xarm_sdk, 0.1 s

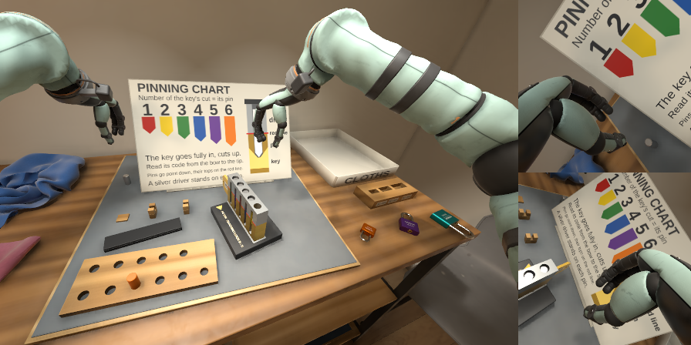R 632 -162 188, -9 1 -100, 84 54 -7, 27, tips 12 20 105, 18 59 105, 4 60 106. L 748 167 157, 3 1 -100, -99 15 -3, 28, tips 13 -19 105, 18 -59 105, 3 -60 105. Base. Head -16 17. Camera 258 -25 373, 78 -26 -57, -26 -96 9
right.set_servo_cartesian([631.8, -162.4, 188.2, -175.8, -3.6, 122.6])
right.set_gripper_position(287)
right.move_thumb(12.1, 19.6, 105.0)
right.move_index(17.9, 59.2, 105.4)
right.move_middle(3.9, 59.7, 105.5)
left.set_servo_cartesian([748.1, 166.6, 156.7, -178.2, 1.1, -98.7])
left.set_gripper_position(299)
left.move_thumb(13.0, -18.6, 104.7)
left.move_index(17.6, -59.5, 105.1)
left.move_middle(3.2, -59.6, 105.1)
base.move(0.0, 0.0, 0.0)
head.move(-15.7, 16.6)

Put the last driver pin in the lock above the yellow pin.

right.set_servo_cartesian([631.8, -162.6, 188.1, -175.8, -3.6, 122.6])
right.set_gripper_position(289)
right.move_thumb(12.3, 19.3, 105.1)
right.move_index(17.8, 59.3, 105.4)
left.set_servo_cartesian([756.5, 175.9, 116.0, -178.8, 0.7, -101.7])
left.move_thumb(13.1, -18.7, 104.7)
left.move_index(17.5, -60.0, 105.1)
left.move_middle(3.3, -60.1, 105.1)
base.move(0.1, 0.0, 0.0)
